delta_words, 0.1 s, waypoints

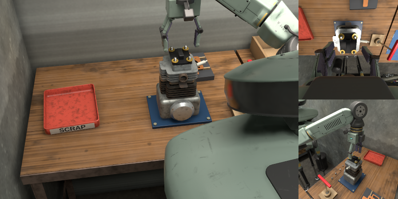R 80 585 904, 0 100 0, 99 0 13, 78. Base. Camera 846, -1 66 75, 100 2 0

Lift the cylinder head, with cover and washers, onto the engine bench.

R down 19 tipaway 0 B500500500
